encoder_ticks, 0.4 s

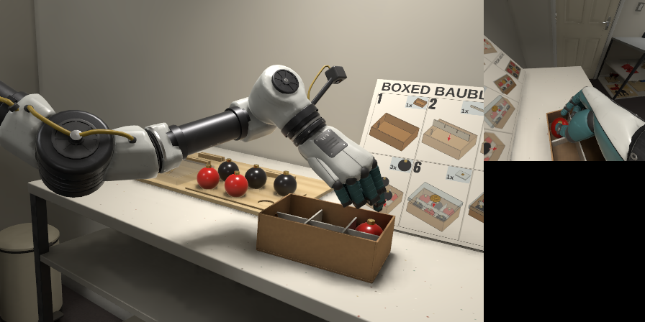R joints 35 49 65 0 -78 108, 485 -737 92, 50 -24 -84, -44 -90 0, 9, tips 15 30 125, 15 63 126, 6 44 73, -10 40 66, -22 39 59. Torso joints 289. Base. Camera -175 -967 315, 78 57 -25, 60 -80 5
2448,2602,2791,2046,1158,3279,9,15,30,125,15,63,126,6,44,73,-10,40,66,-22,39,59,289,0,0,2048

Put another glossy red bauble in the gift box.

2458,2557,2943,2018,1022,3251,8,15,30,125,16,63,126,6,44,73,-10,40,66,-21,39,59,289,0,0,2048
